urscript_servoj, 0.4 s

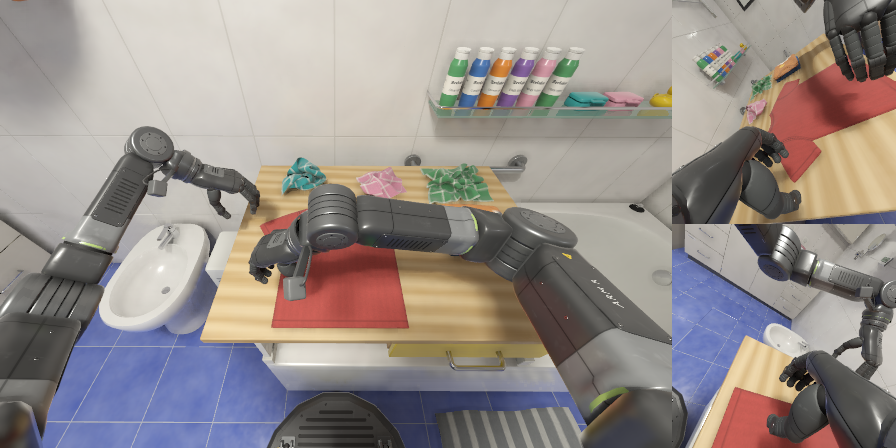R joints 75 15 -78 113 64 -68 20, 344 113 936, 1 1 -100, 26 97 1, 48, tips 15 15 124, 21 78 126, 4 78 125, -12 79 122, -28 81 109. L joints 56 38 -31 75 86 -88 -54, 544 247 929, 1 -7 -100, -27 96 -7, 48, tips 15 -15 124, 21 -78 126, 4 -79 125, -12 -79 122, -28 -81 109. Torso joints 284. Base. Head 0 45. Camera 97 2 1374, 67 0 -74, 0 -100 0
servoj([1.3023, 0.2675, -1.3606, 1.9680, 1.1113, -1.1792, 0.3492]) # right
rq_move(128) # right
set_thumb([0.015, 0.015, 0.124]) # right
set_index([0.021, 0.078, 0.126]) # right
set_middle([0.004, 0.078, 0.125]) # right
set_ring([-0.012, 0.079, 0.122]) # right
set_little([-0.028, 0.081, 0.109]) # right
servoj([0.9762, 0.6708, -0.5367, 1.3144, 1.5053, -1.5428, -0.9356]) # left
rq_move(128) # left
set_thumb([0.015, -0.015, 0.124]) # left
set_index([0.021, -0.078, 0.126]) # left
set_middle([0.004, -0.079, 0.125]) # left
set_ring([-0.012, -0.079, 0.122]) # left
set_little([-0.028, -0.081, 0.109]) # left
set_torso([0.284])
set_base([0.000, 0.000, 0.0000])
set_head([0.0018, 0.7839])

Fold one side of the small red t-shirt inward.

servoj([1.2393, 0.2356, -1.4448, 1.9116, 1.1506, -1.1011, 0.1314]) # right
rq_move(127) # right
set_index([0.021, 0.079, 0.126]) # right
servoj([1.0280, 0.5205, -0.5989, 1.0563, 1.5066, -1.5632, -1.2241]) # left
rq_move(127) # left
set_index([0.021, -0.079, 0.126]) # left
set_middle([0.004, -0.078, 0.125]) # left
set_base([0.000, 0.000, -0.0002])
